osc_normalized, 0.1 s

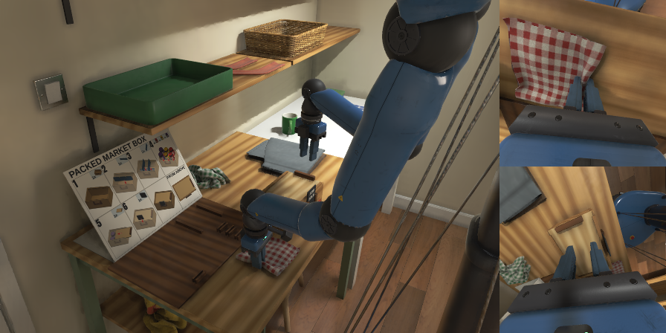R 438 -319 207, 0 0 -100, -96 28 0, 30. L 427 35 14, 1 -13 -99, 1 99 -13, 11. Base. Camera 6 806 815, 44 -76 -48, -86 -51 0

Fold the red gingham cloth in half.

[0.000, 0.000, 0.000, 0.000, 0.000, 0.000, 0.37, 0.000, 0.000, 0.000, -0.003, 0.007, 0.000, 0.88, 0.000, 0.000, 0.000]
